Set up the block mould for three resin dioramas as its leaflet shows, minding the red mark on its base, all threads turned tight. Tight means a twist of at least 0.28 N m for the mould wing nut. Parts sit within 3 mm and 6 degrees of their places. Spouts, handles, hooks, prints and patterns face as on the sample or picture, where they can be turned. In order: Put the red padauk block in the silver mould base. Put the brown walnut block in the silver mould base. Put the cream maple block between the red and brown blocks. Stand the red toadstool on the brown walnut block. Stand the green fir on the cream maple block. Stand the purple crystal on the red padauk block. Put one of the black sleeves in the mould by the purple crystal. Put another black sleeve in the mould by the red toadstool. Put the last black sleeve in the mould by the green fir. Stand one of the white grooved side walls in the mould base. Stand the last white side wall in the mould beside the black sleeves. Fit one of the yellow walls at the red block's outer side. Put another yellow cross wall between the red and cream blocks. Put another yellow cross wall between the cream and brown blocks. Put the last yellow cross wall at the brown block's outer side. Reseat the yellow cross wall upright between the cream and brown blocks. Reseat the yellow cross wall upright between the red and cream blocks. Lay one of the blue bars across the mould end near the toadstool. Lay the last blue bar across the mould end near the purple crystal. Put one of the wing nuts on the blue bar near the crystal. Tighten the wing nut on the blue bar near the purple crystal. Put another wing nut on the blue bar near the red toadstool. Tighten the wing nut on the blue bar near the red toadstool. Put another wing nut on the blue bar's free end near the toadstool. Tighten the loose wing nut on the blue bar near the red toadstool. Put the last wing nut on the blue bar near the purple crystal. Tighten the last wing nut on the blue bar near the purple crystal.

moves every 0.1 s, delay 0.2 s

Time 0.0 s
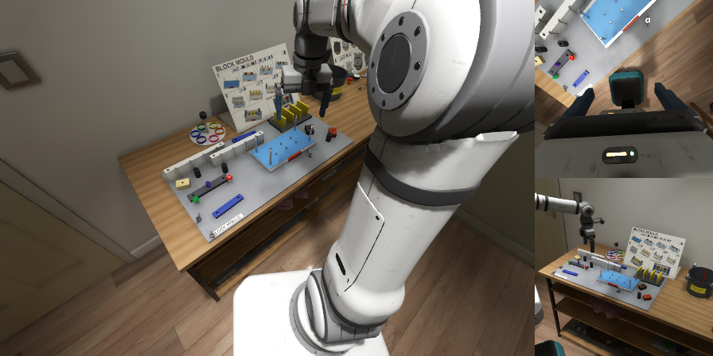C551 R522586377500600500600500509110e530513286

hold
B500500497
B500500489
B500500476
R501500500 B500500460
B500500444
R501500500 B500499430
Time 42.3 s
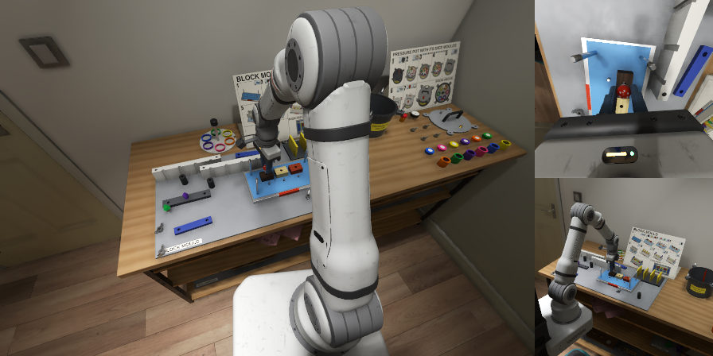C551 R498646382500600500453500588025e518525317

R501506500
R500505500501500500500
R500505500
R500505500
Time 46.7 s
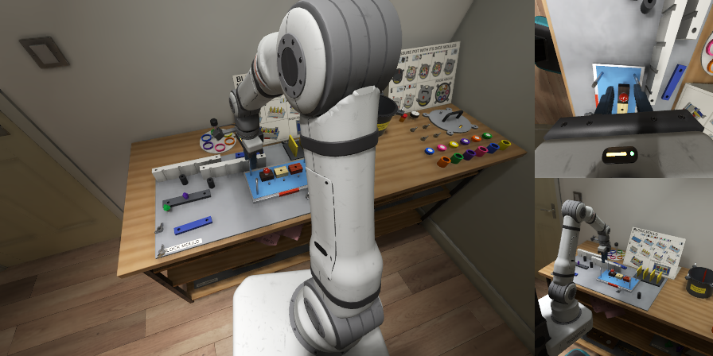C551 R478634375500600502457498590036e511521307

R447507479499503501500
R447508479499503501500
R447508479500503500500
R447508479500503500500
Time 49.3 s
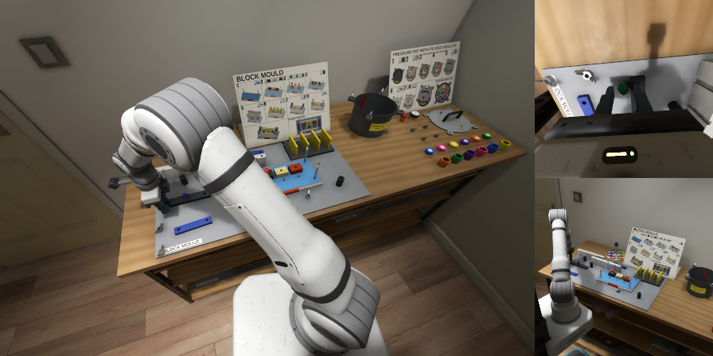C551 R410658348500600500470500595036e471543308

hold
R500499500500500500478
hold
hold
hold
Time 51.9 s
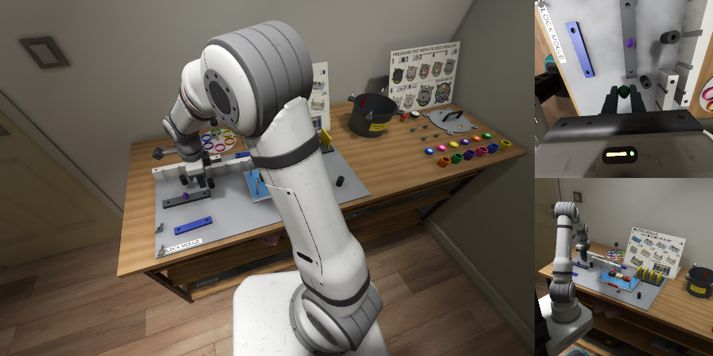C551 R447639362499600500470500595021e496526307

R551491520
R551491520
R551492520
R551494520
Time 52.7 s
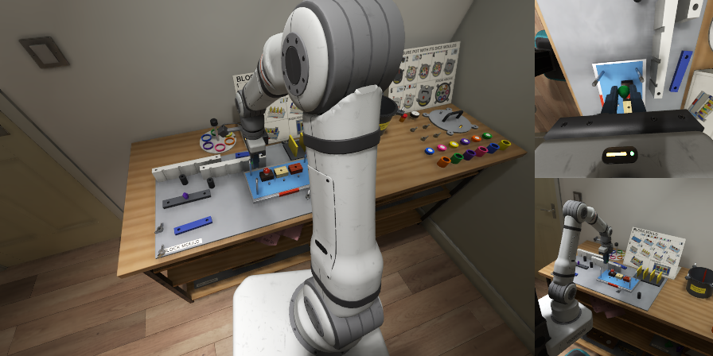C551 R493634379500600500470500595021e518521309

R542520516
R528522511
R515521506500500500500
R506516502
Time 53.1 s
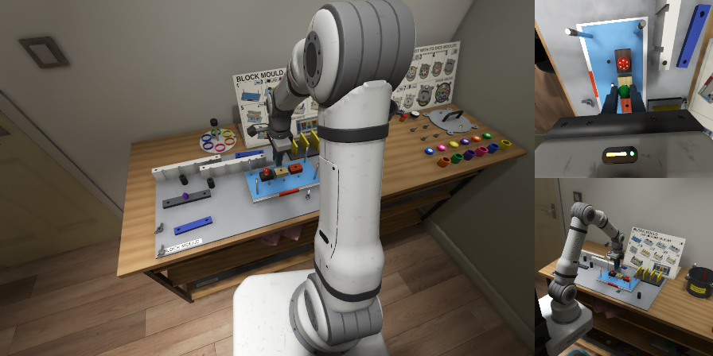C551 R510642386500600500470500595021e523524316

R502510501
R500505500
hold
R500501500
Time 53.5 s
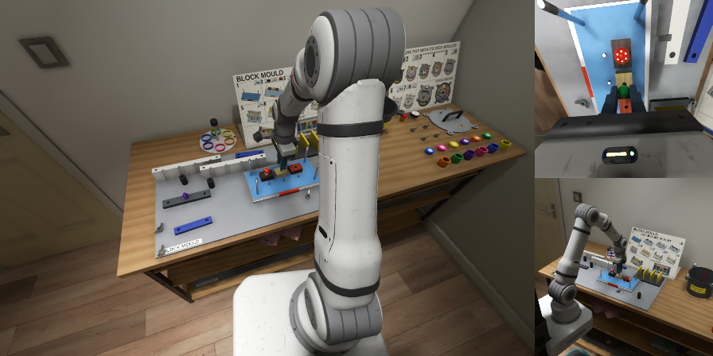C551 R512647387500600500470500595021e524526319

hold
hold
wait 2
R500501500501500500500
R500502500502500500500
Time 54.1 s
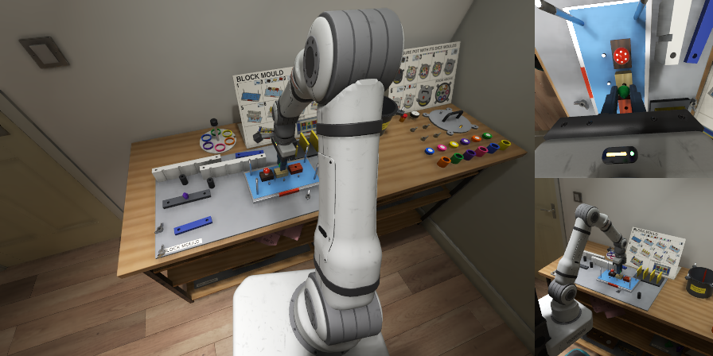C551 R512647387500600500470500595021e524526319

R501504500503500501500
R501505501
R501506500501500500500
R500506500
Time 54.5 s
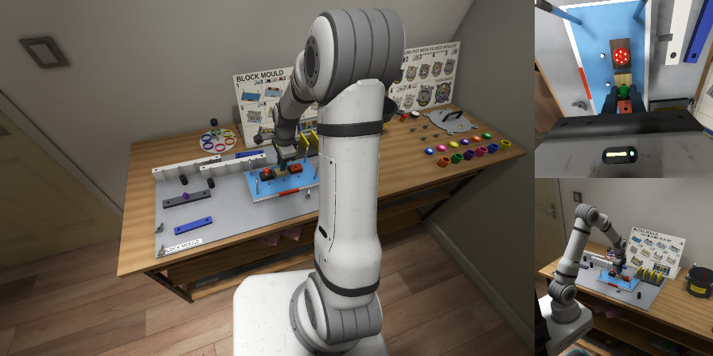C551 R512649387499600503470497595021e524526319

R499505500
R500505500
R500506500
R500507500
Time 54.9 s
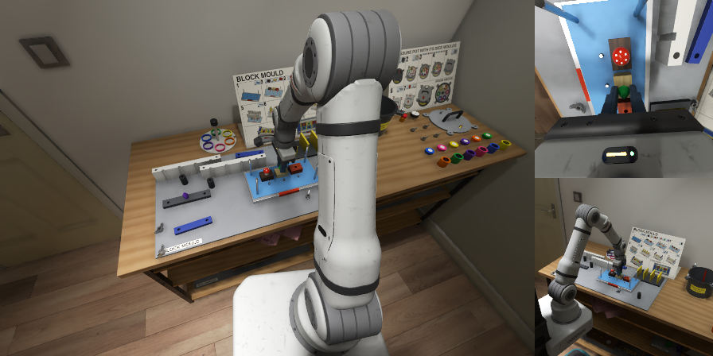C551 R512651387499600503470497595021e523527321

R500507500
R500508500
R500511500
R500513500
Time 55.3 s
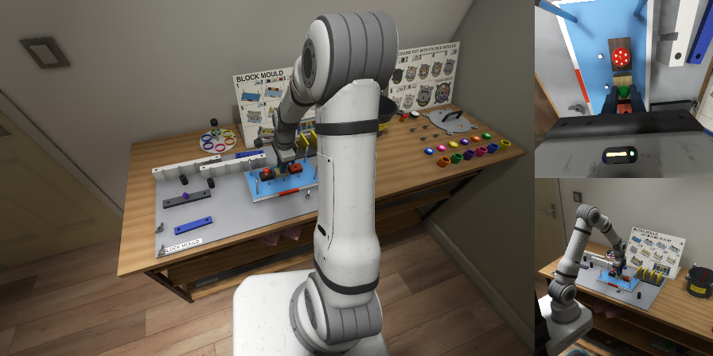C551 R512652387499600504470496595021e523527322

R500515500
R500517500
R500518500
R500501502
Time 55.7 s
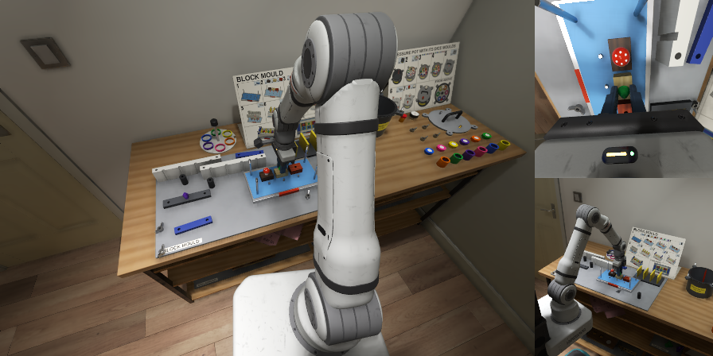C551 R512652388499600504470496595021e523527323

R500501501
hold
hold
hold
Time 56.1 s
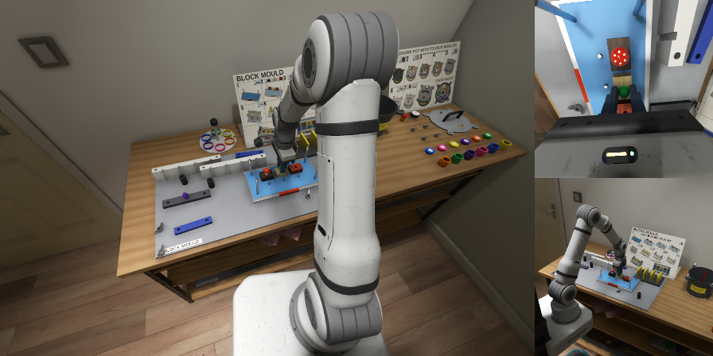C551 R512652387499600504470496595021e523527321

hold
R500501499500500500510
R500501499500500500507
hold
hold
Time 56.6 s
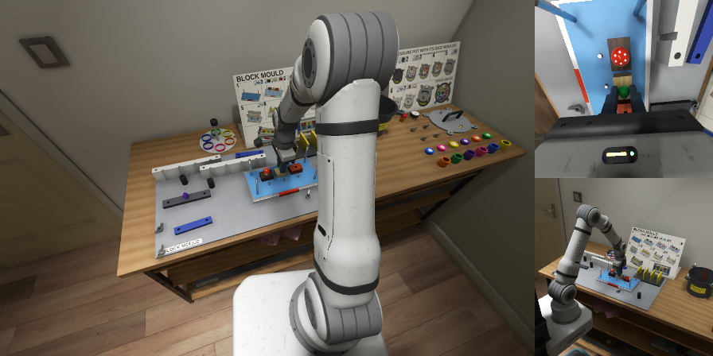C551 R512652387499600504470496595022e523527321

hold
hold
R500493500
R499484500
R494471498
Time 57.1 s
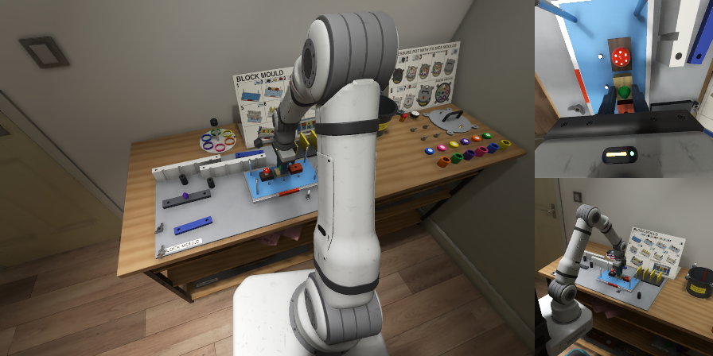C551 R512652387499600503470497595028e523527321

R487463496
R474466492500499500500
R461475488499498500500
R453484485499497500500
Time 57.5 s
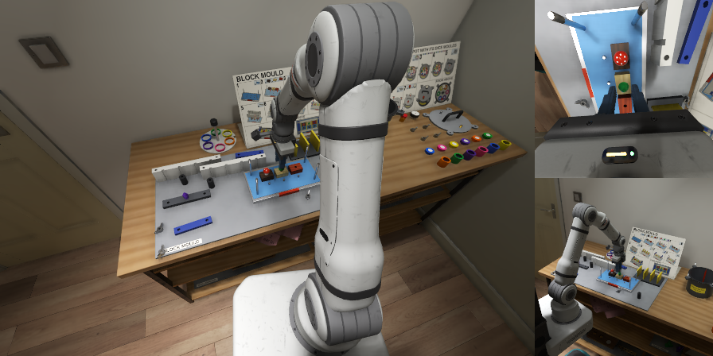C551 R508640386499600504470496595028e522522312

R450490484
R450497484499498500500
R449502484499497500500
R449506484499497500500
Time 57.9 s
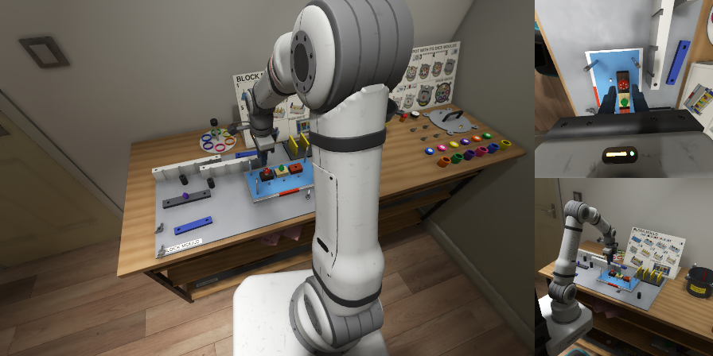C551 R488633380500600503467497594028e515521308

R449507484499498500500
R449508484499498500500
R449509485499498501500
R450510484499498501500
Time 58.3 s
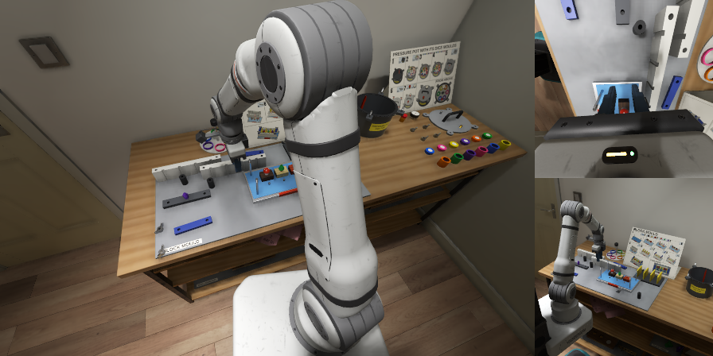C551 R467636373500600502463499593028e505524308

R450510484500497500500
R449509484500497500500
R450509484499498500500
R453513485499498501500
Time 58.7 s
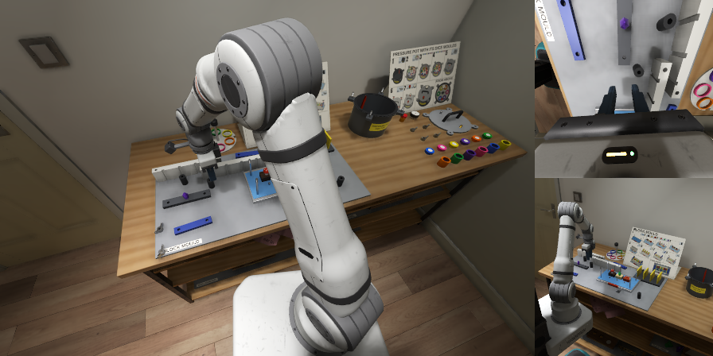C551 R445640366501600501460499592028e494528309

R458517487499498501500
R472518491
R486516496
R496509499
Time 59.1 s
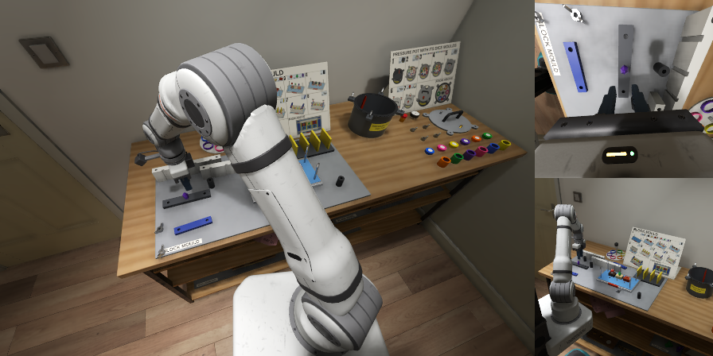C551 R428645361500600500458500591028e485534310

hold
hold
hold
hold
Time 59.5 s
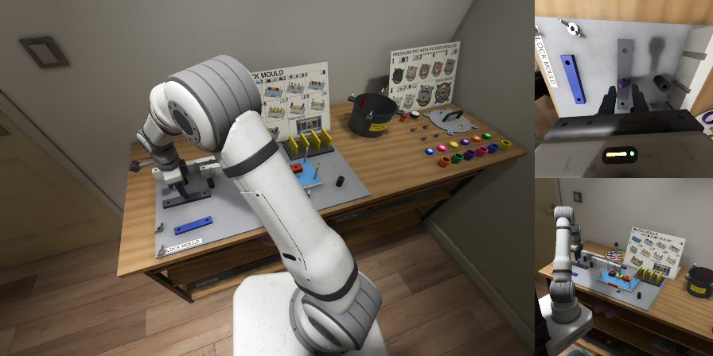C551 R424649360500600500458500591028e482536311

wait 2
R500504499500499500500
R500510499
R500516499
R500519500
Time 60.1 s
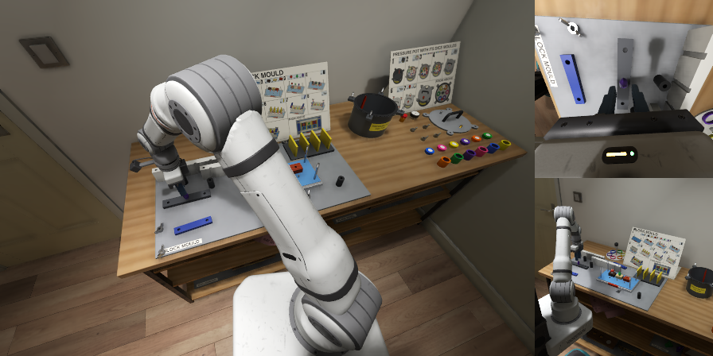C551 R424650360500600500457500590028e481537312

R500517500
R500512500
R500506500
hold
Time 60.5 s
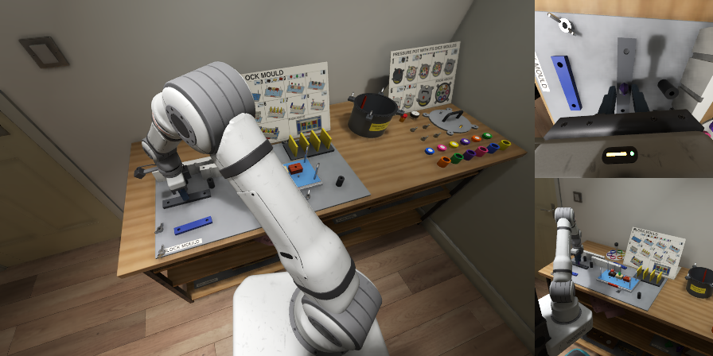C551 R424656360500600500457500590028e479539313

hold
R500500500500500500482
hold
hold
hold
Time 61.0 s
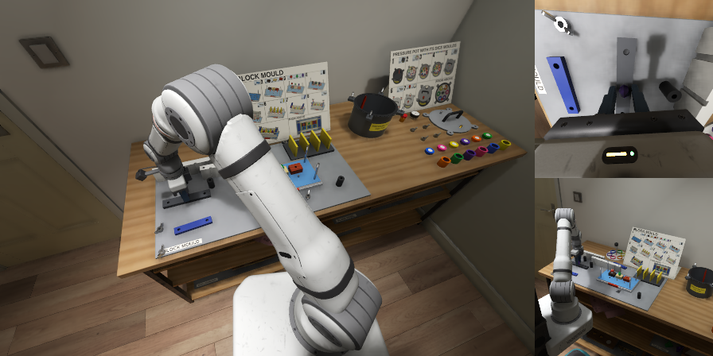C551 R424658360500600500457500590028e479540314

hold
hold
R500499500500500500493
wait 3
R501492500
R502483501
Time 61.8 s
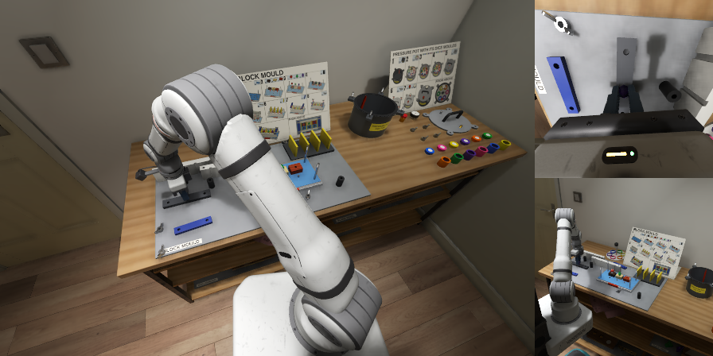C551 R424658360500600500457500590016e479540314

R509471503500502500500
R519465506500504500500
R533469510500506500500
R543478513500508499500
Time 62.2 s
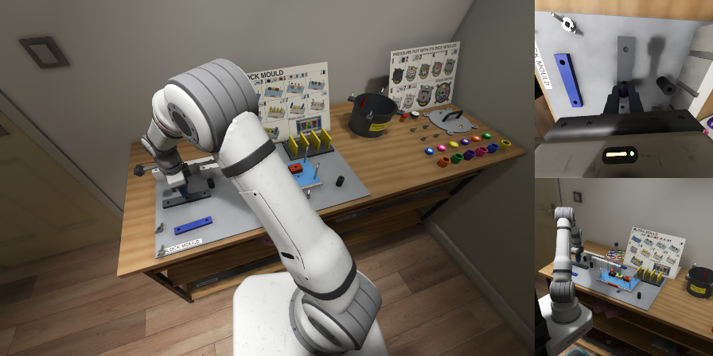C551 R427650361500600500458500591016e485534311

R549485515500509499500
R551488516500509500500
R552488516500509500500
R552488516500510499500
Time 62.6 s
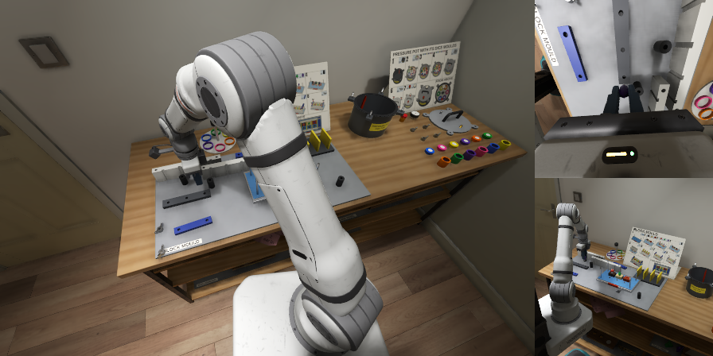C551 R445641366500600500469500595016e497527310

R551489516500510499500
R551489516500510499500
R552491516500510500500
R552494516500510500500
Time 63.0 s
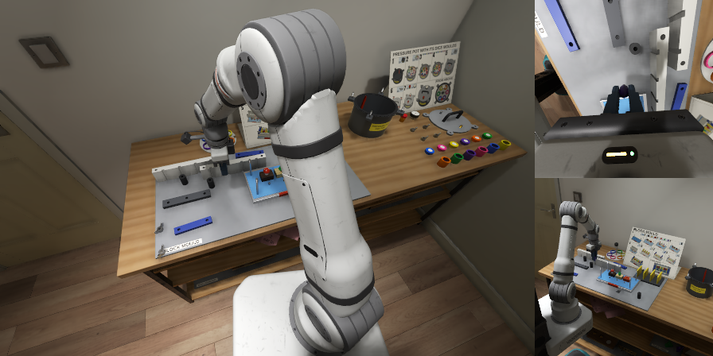C551 R467636373500600500483500599016e508523309

R552497516500509499500
R552500516500509499500
R552501516501510499500
R552502517501510499500
